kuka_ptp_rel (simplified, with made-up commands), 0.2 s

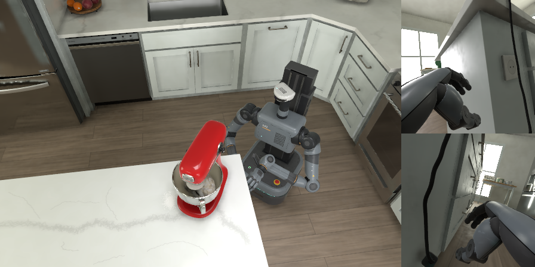R joints 3 29 -46 98 -49 -69 122, 557 -182 356, 62 1 -78, 57 -69 45, 56, tips 16 10 124, 27 83 125, 6 83 124, -16 83 121. L joints 22 31 -52 131 -36 -76 96, 527 18 637, 71 -36 -61, -70 -38 -60, 55, tips 17 -11 124, 27 -83 124, 6 -83 124, -16 -83 121. Torso joints 207. Base. Camera 1445 395 2255, -52 -39 -76, -58 81 -2

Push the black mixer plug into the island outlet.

R: PTP_REL {A1 0.05, A2 0.23, A3 0.18, A4 1.09, A5 0.54, A6 -0.51, A7 -0.88}
L: PTP_REL {A1 0.67, A2 -0.24, A3 0.35, A4 0.41, A5 0.77, A6 -0.74, A7 -0.71}
L: GRIP(55.6)
SET_torso({t1 -18.6})
